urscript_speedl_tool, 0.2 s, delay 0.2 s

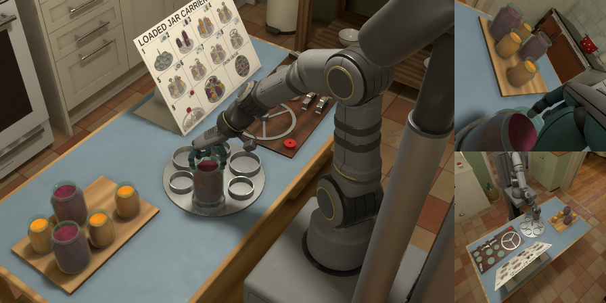R -44 885 885, 0 100 0, -100 0 2, 36, tips 12 6 105, 13 71 105, 5 38 52. Base. Camera 1816, 0 69 73, 100 0 0

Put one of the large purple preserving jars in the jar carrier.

speedl(in_tool([-0.001, -0.002, 0.051, 0.00, 0.00, 0.00]), a=5)
rq_move(189)
set_thumb([0.000, 0.000, 0.000])
set_index([0.000, 0.000, 0.000])
set_middle([0.000, 0.000, 0.000])
set_base([0.000, 0.000, 0.00])
